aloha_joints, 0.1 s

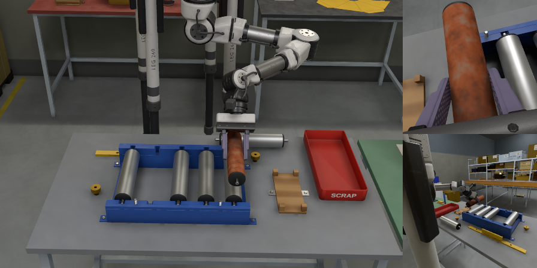R joints -70 85 95 133 134 61 -58, 745 -25 145, 69 -19 -70, -27 -96 1, 47. Torso joints 660. Base. Camera 1815 -417 989, -80 22 -56, 25 97 1
[-1.214, 1.482, 1.651, 2.314, 2.335, 1.069, -1.007, 0.43, 0.660, 0.000, 0.000, 0.000]

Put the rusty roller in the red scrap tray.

[-1.333, 1.507, 1.655, 2.262, 2.252, 0.947, -0.865, 0.34, 0.660, 0.000, 0.000, 0.000]
